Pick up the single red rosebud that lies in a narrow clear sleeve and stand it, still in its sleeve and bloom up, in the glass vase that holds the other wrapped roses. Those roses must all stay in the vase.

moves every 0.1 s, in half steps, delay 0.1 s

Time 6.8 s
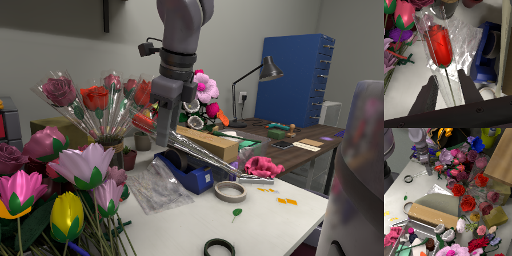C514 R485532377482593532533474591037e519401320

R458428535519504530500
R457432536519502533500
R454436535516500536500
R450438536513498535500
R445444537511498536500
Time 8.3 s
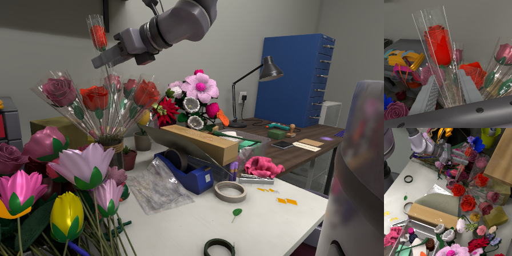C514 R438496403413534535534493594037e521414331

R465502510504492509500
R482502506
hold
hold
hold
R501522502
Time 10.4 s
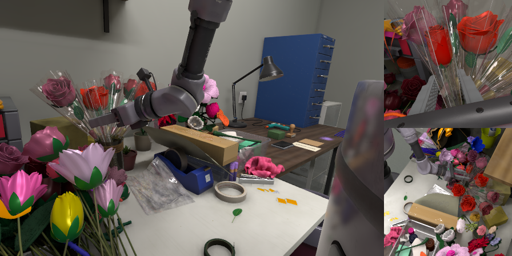C514 R436535404412533533531488594037e516446341

hold
R503502500500500500525
hold
R500502500
hold
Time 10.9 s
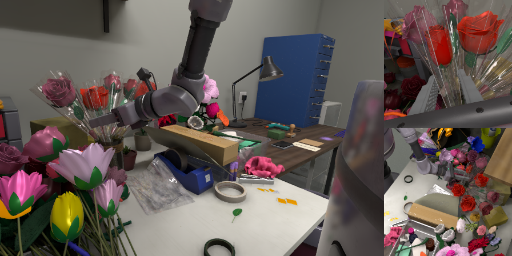C514 R436535404412534533531488594047e516446341

hold
hold
R503498500
R515492494
R531484488
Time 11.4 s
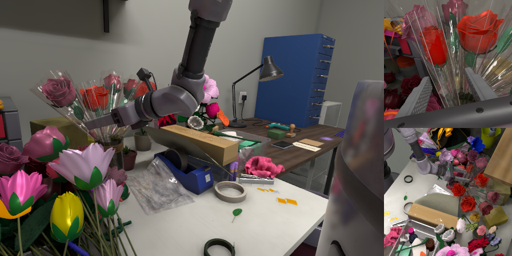C514 R437535403412534533531488594062e517445341

R544474483
R550464481
R550458481
R546458482
R536466484
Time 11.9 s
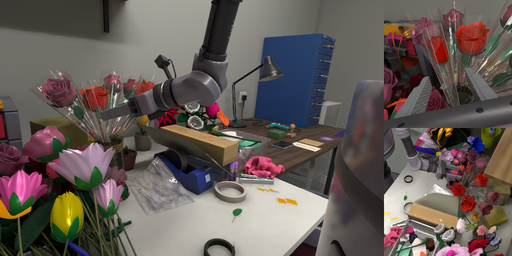C514 R450525398412534534532487594062e524431341

R522474489
R509486496
hold
hold
hold
R502500499
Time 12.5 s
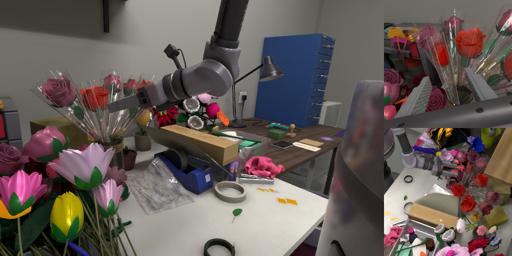C514 R453522397412534533531488594062e526427340

hold
hold
hold
hold
hold
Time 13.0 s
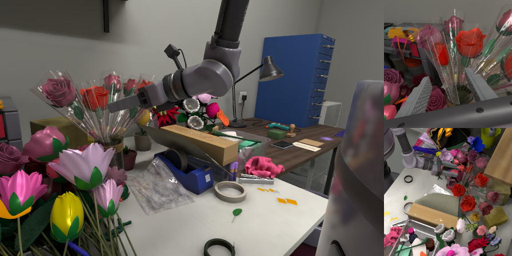C514 R453522397412534533531488594062e526427340

hold
hold
hold
hold
hold
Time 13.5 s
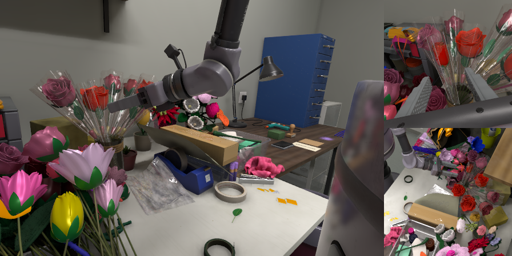C514 R453522397412534533531488594062e526427340

done
